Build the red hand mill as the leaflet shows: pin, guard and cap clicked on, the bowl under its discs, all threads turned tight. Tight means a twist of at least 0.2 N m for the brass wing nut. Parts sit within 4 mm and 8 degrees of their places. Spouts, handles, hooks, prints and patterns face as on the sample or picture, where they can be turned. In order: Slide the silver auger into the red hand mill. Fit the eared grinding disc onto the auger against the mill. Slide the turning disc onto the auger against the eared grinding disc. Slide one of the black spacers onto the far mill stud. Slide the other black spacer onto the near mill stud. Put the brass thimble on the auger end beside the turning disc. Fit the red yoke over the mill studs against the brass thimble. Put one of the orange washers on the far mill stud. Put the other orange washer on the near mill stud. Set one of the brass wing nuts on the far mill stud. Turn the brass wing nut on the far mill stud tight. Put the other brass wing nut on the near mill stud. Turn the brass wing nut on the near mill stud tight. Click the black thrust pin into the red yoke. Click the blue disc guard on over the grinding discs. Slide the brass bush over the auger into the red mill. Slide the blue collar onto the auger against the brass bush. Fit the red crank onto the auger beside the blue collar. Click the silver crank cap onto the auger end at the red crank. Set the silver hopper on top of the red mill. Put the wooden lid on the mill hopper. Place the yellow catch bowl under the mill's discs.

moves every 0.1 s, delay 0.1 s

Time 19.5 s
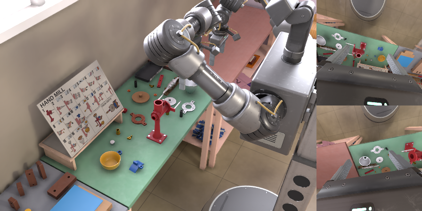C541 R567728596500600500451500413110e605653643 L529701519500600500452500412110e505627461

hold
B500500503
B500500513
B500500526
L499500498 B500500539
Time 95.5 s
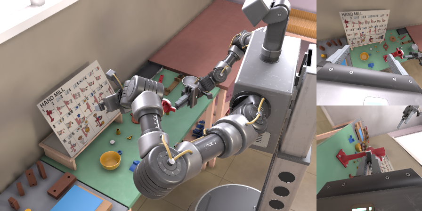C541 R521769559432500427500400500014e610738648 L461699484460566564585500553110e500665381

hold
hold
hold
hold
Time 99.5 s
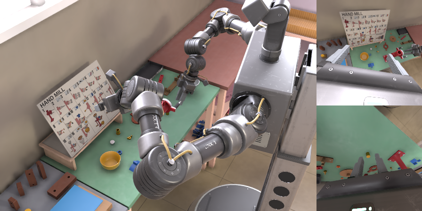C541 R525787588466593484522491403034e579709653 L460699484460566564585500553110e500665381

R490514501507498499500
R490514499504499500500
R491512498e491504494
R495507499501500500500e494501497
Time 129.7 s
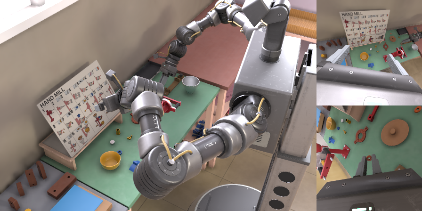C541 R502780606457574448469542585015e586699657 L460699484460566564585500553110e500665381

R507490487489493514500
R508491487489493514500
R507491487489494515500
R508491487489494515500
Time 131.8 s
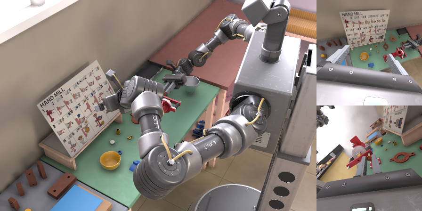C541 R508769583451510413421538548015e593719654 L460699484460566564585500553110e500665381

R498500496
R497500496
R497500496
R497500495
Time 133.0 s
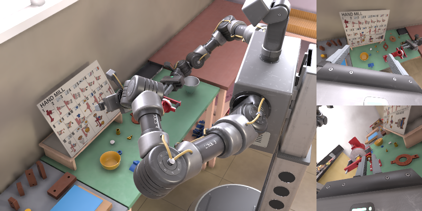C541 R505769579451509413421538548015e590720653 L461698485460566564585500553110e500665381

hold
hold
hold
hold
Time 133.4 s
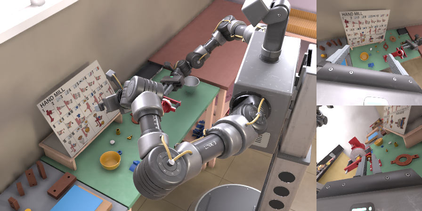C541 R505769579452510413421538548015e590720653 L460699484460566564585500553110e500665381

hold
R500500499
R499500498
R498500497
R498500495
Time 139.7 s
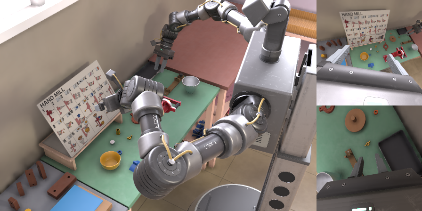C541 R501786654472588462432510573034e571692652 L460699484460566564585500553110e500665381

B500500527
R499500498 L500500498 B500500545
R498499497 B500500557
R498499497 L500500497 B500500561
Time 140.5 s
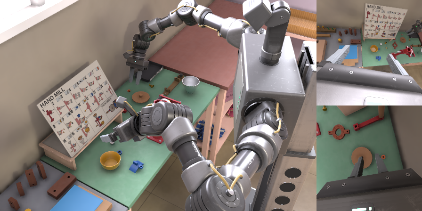C541 R467786624482588456417510555034e536692639 L468699449446565553570500571110e532665359

R501500503 L499500502
hold
hold
hold
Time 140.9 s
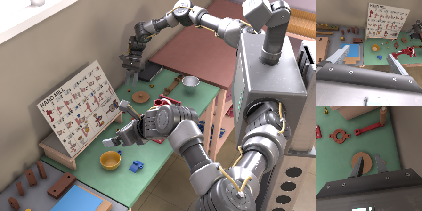C541 R464786622483588456416510553034e533692638 L469699447445566552568500573110e534665357

R500499500501500500500
R499500503504500499500
R498500506507499497500
R497499510511499496500e488496489
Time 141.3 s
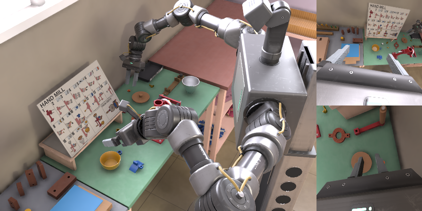C541 R464786622483589458416509553034e532691638 L469699447445566552568500573110e534665358

R496499512514499495500e485496485
R496499513517498494500e480497481
R496498515517498493500e477498477
R496498514516499494500e481499477
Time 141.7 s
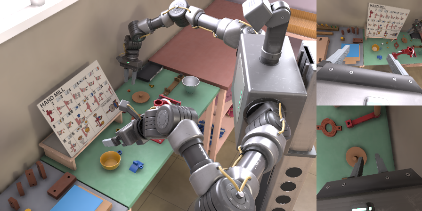C541 R463786627490596476415505553034e526690632 L469699447445566552568500573110e534665358

R496500512515499495500e482501479
R498506509511499496500e486509481
R499513507508499497500e489514484
R499516504505500498500e493514487
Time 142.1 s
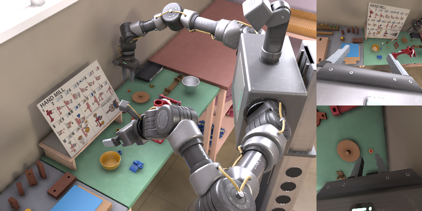C541 R461786632498600496415501552034e519691623 L469699447445566552568500573110e534665357

R500516502e495513492
R499508500
R500503500
hold
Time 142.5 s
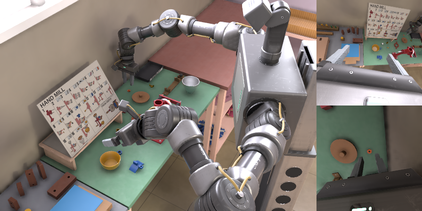C541 R461792633500600500415500552034e516696619 L469699447445566552568500573110e534665358

hold
hold
R500508500
R500517500
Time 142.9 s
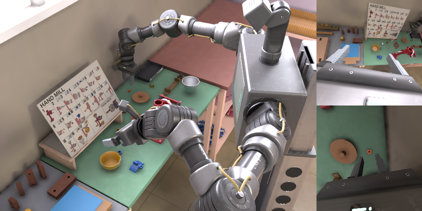C541 R461792633500600500415500552034e516696619 L469699447445566552568500573110e534665358

R500521500
R500520500500499500500
R500518500
R500515500
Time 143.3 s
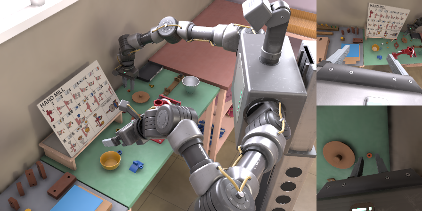C541 R461801633500600500414500552034e515702616 L469699447445566552568500573110e534665358

R500510500
R500506501
hold
hold
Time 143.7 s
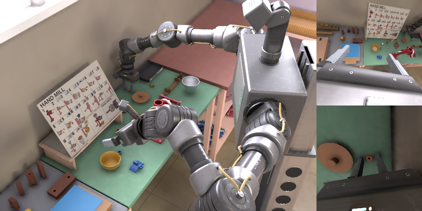C541 R461805633500600500414500551034e514707613 L469699447445566552568500573110e534665358

hold
R500500499500500500473
hold
hold
hold
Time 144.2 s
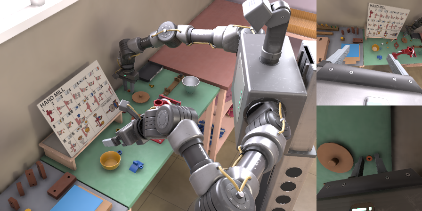C541 R461805633500600500414500551017e514707613 L469699447445566552568500573110e534665358

hold
hold
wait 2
R500489500
R501477500
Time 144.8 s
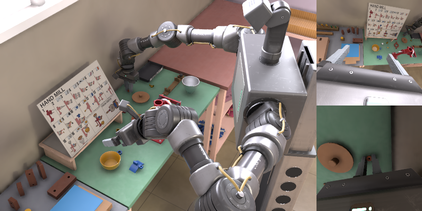C541 R461804633500600500414500551015e515705614 L469699447445566552568500573110e534665358

R504468498498500501500
R509466493495500502500
R514473489492500504500
R519483485489500506500
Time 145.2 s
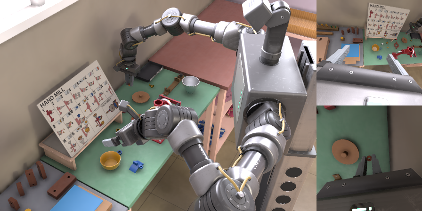C541 R463792631497600496414500551015e519696623 L469699447445565552568500573110e534665358

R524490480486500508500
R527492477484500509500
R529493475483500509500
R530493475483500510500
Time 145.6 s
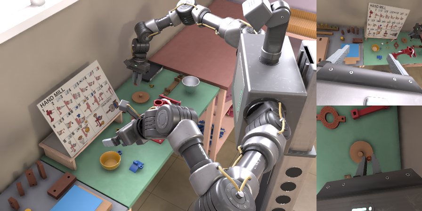C541 R473787623485596477414500551015e536691641 L469699447445566552569500573110e534665357

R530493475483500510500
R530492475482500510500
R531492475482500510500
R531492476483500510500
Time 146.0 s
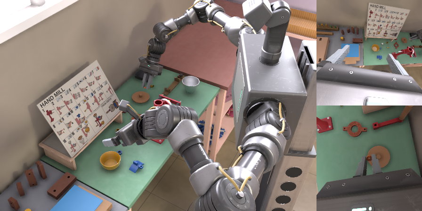C541 R486784612472585455414499552016e557695653 L469699447445566552569500573110e534665357

R530492476483500510500
R530491476482500509500
R530491477482500510500
R531491477483500510500
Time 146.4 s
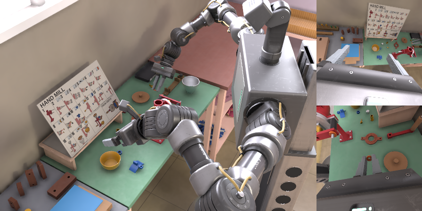C541 R498780602461566436415500552015e576698659 L469699447445566552568500573110e534665357

R532491477483500510500
R531490477483499510500
R531490477483499510500
R531490478483500510500
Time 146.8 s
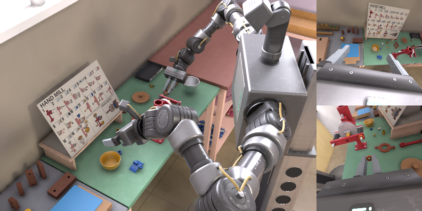C541 R511775592453543423414500552015e588699660 L469699447445566552568500573110e534665357

R531490478483500510500
R531490478483500510500
R528491480485500509500
R523492481487500507500e493515497
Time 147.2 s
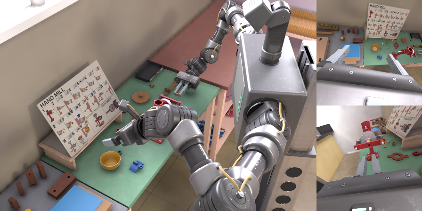C541 R526771582448513415415500552015e591705660 L469699447445566552568500573110e534665358

R514494479490500506500
R504496477493500504500
R498498479496500502500
R494499484
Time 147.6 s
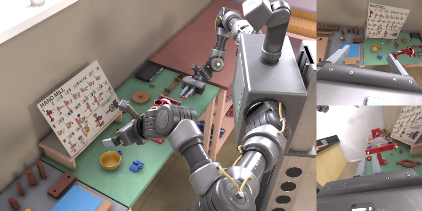C541 R529769572448500415415500552015e586711658 L469699447445566552568500573110e534665358

R496500492
hold
R500500500
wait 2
R500500499
R499501497
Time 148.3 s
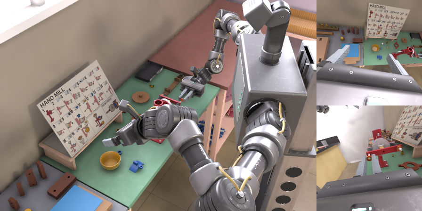C541 R528769570448500415415500552015e585713657 L469699447445566552568500573110e534665358

R497501496
R497500496
R497500496
R497500496
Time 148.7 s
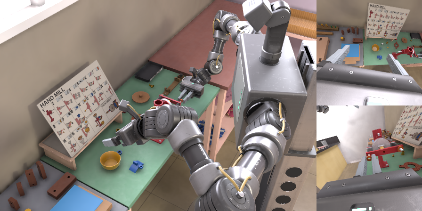C541 R527769569448500415415500552015e584713657 L469699447445566552568500573110e534665358

R498500496
R500500500
hold
hold
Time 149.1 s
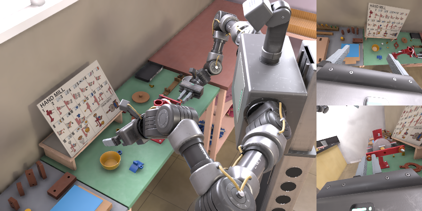C541 R526769568448500415415500552015e584714657 L469699447445566552568500573110e534665358

hold
hold
hold
R499499499
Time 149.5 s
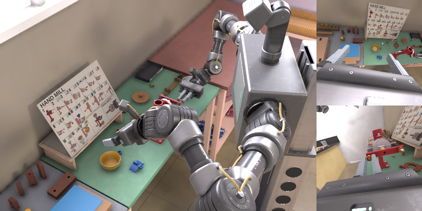C541 R526769568448500415415500552015e584714657 L469699447445566552568500573110e534665358

R498498498
R499498498
R500499499
R501500499
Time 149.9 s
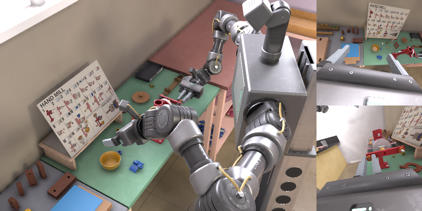C541 R526769568448501415415500552015e584714657 L469699447445566552568500573110e534665358

R501501499
R501502499
R500502499500499500500
R500502500
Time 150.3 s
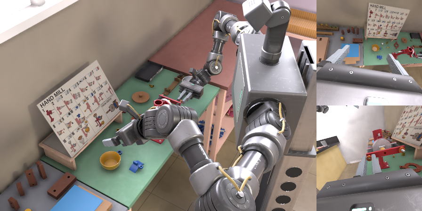C541 R526769567448500415415500552015e583714657 L469699447445566552568500573110e534665358

R499502501
hold
R498501501
hold
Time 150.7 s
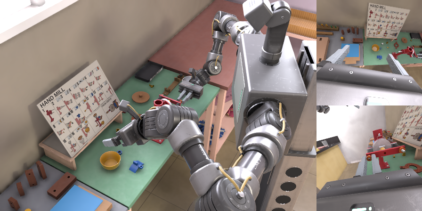C541 R526769567449500414414500551015e583714657 L469699447445565552568500573110e534665358

R498499501
hold
R499499501
R500500500
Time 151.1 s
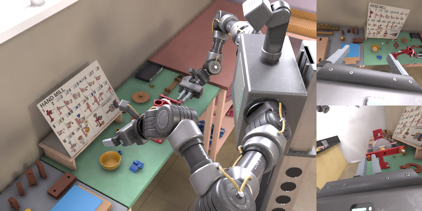C541 R526769568449500414414500551015e583714657 L469699447445566552568500573110e534665358

hold
R500501500
hold
hold
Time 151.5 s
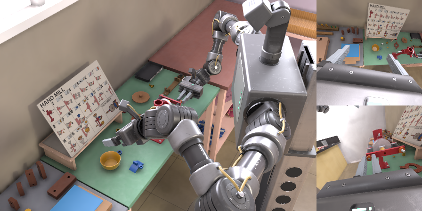C541 R526769567448500414414500552015e583714657 L469699447445566552568500573110e534665358

hold
R499500499
R498500497
R497500496
R497500496
R498500496
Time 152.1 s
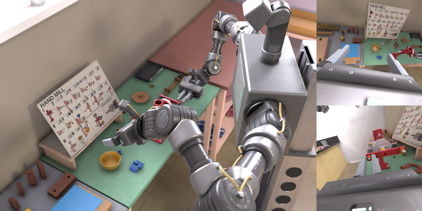C541 R525769566448500414414500552015e583715657 L469699447445566552568500573110e534665358

R498500496
hold
hold
hold
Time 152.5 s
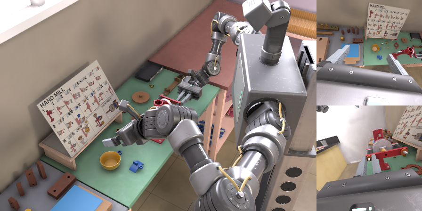C541 R524769565448500414414500552015e582715656 L469699447445566552568500573110e534665358

R500500500500500500514
hold
hold
hold
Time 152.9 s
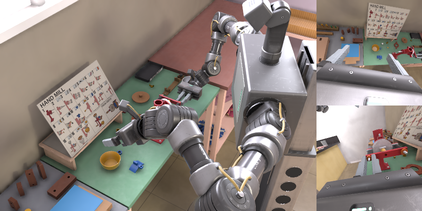C541 R524769565448500414414500552015e582715656 L469699447445566552568500573110e534665358

hold
hold
hold
hold
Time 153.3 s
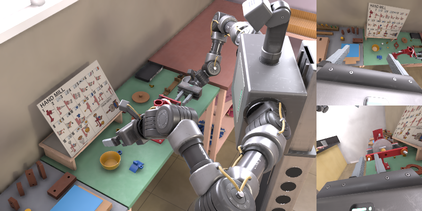C541 R524769565448500414414500552029e582715656 L469699447445566552568500573110e534665358

hold
R505500509500500500517
R511500519
R513501526502500499500
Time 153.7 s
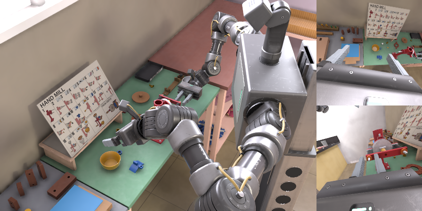C541 R525769566448500414414500552029e583715656 L469699447445566552568500573110e534665358

R510501527504500498500
R502503523507499497500
R495504519510499496500
R489506517513499494500
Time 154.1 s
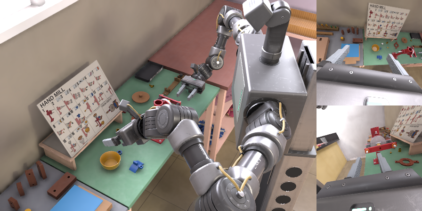C541 R529770577449507414414499551046e590707659 L469699447445565552568500573110e534665358

R486507519515499493500
R485507520516498492500
R485507520516498492500
R485507521517498492500
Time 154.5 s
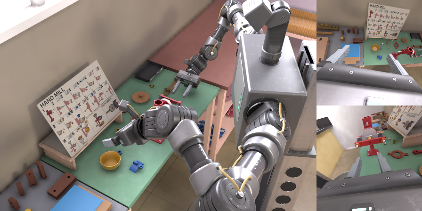C541 R524772585452529417413497549046e593700660 L469699447445566552568500573110e534665357

R485507522517498492500
R485507522517499492500
R485508522517499492500
R485507522517498492500
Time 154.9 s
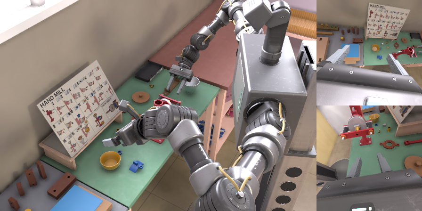C541 R516776596460556428411496546046e592696661 L469699447445566552568500573110e534665358

R486507522517498492500
R486507522517499492500
R486506522517499492500
R486506523517498492500e471496497
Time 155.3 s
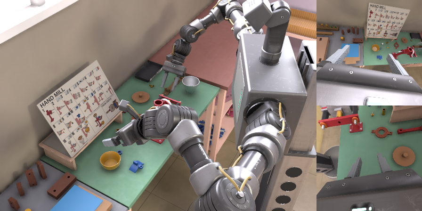C541 R511778604468574441410495543046e587695660 L469699447445566552568500573110e534665358

R486506523517498492500
R485505524517498492500
R486505523517499492500
R486505523517499492500
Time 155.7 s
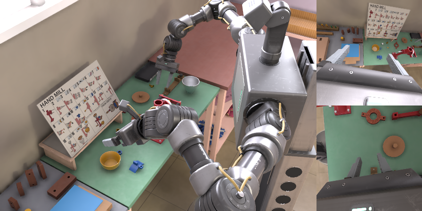C541 R505781614479590461408496540046e574694659 L469699447445566552568500573110e534665358

R486505523517498492500
R486505523517498492500
R485505524517499492500
R486505524517499492500
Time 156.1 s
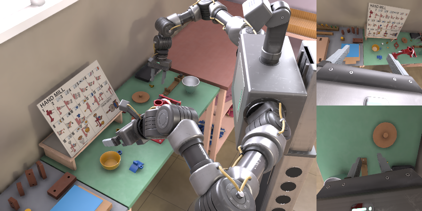C541 R499783624490598484407497537046e559692654 L469699447445566552568500573110e534665358

R487504523517498492500
R488503521516498493500
R489505517513499494500e469495481
R493511514510499495500e475495482
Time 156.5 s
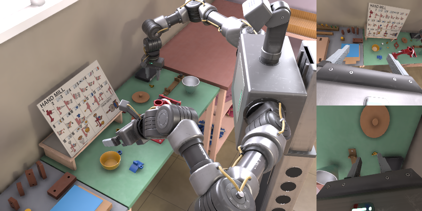C541 R493784634502600507406499534046e544691647 L469699447445566552568500573110e534665358

R496516513507499497500e481501487
R498518509504500499500e489506492
R501516506e495509497
R501508502e499506500
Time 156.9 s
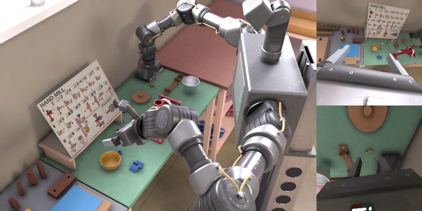C541 R491790640507598518406500534046e536691641 L469699447445566552569500573110e534665357

R501502500500500500500
R500500499
hold
R500500500
